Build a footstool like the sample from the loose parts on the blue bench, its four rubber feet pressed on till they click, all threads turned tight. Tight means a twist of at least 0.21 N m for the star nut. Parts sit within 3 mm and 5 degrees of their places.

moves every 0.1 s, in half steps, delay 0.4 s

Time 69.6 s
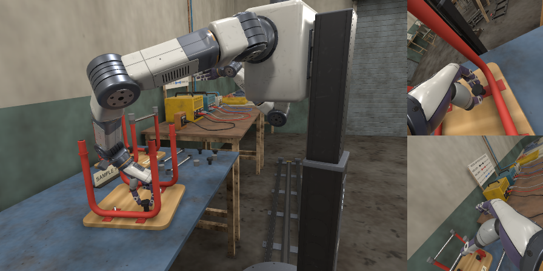C515 R488505586404525511508489599096t515488623i521606624m504606625r487607622l472604602e589557554 L446607442500600501401500512024t515474624i524434626m506435625r490460560l479460554e449506393

L498500502498550502500r500499499l500499499
L496500502500518502500t501492499i499506499m500504499
L496500500500504500500t501500500i500501500m500501500r500501500l500500501
L498500500500502500500t500502500i500498500m500498500r500501501l500501501
L498500502500504500500t500504500i500496500m500496500
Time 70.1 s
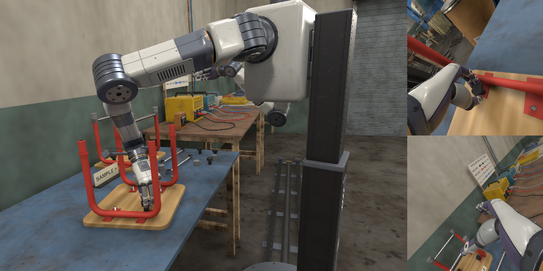C515 R488505586404525511508489599096t515488623i521606624m504606625r487607622l472604602e589557555 L446607442500600500447500585024t514474624i524434626m506435625r490459558l479460552e445504407

L498500502500478500500t501506500i500492500m500492500r500500502l500500502
L500502500500434500500i500493499m500492499l501501504
L502502498500400502500t501503500i500496499m500495499r500499504l501501503
L502500498502388502500i500500499m500498500r500500504l500500502e512506449
L500500498502384500500i500501500m500501500l500500502
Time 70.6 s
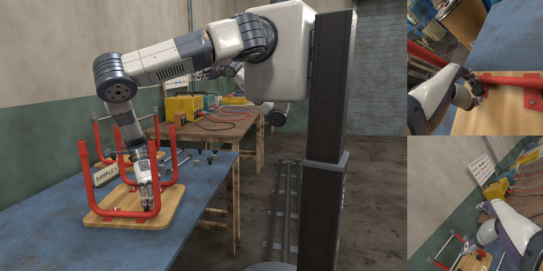C515 R488505586404525511508489599096t515488623i521606624m504606625r487607622l472604602e589557555 L445607442500600500451501587031t514477624i524430626m506431626r490460558l478460553e445504409

L500500500502384500500
L500500500500386500500r500500502l501501502e527496424
L500500500500386500500l500500502
L500500500502386500500r500500502e533484421
L502500500502386500500r500500502
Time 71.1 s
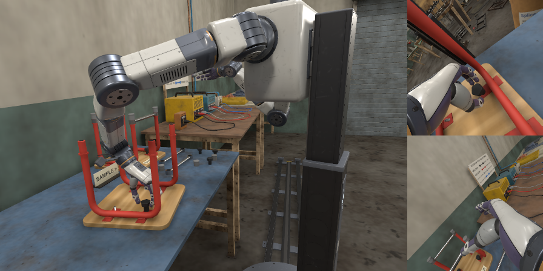C515 R488505586404525511508489599096t515488623i521606624m504606625r487607622l472604602e589557554 L445607442500600500402500518040t515481624i524426625m506425625r490460563l478461557e448505399

L502498500502384500500t500495500i500505500m500504500
L502498500502384500500e538474431
L500498500502408502500i500505500m500504500
L500498500502452500500t500496500i500505500m500504500
Lt500496500i500505500m500504500
